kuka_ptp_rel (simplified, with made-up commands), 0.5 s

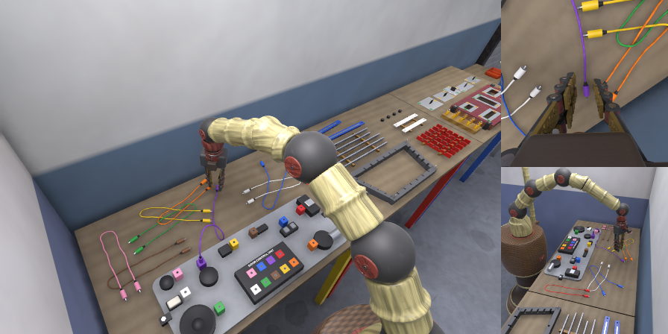R joints -16 41 16 62 -3 58 -134, 765 204 914, 6 -3 -100, 46 89 0, 28. Torso joints 176. Base. Camera 31 411 1755, 64 -31 -70, -38 -92 6

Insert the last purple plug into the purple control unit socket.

PTP_REL {A1 0.18, A2 1.63, A3 0.10, A4 -0.96, A5 0.07, A6 -0.38, A7 -1.59}
